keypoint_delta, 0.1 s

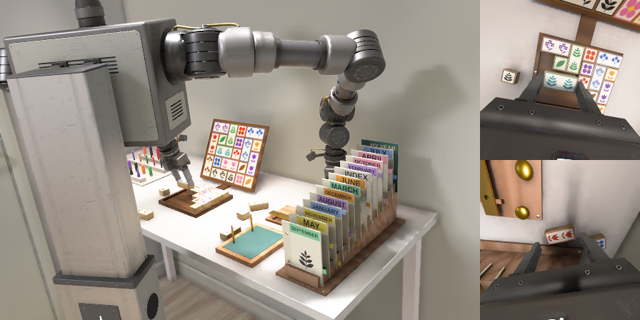R 247 595 1230, 3 100 -2, 42 0 91, 76. L -267 575 1463, 20 96 21, 72 0 -69, 62. Base. Camera 1452, -4 33 94, 99 11 0

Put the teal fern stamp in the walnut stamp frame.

R500500500 L500511500494500506505500496 B500500500
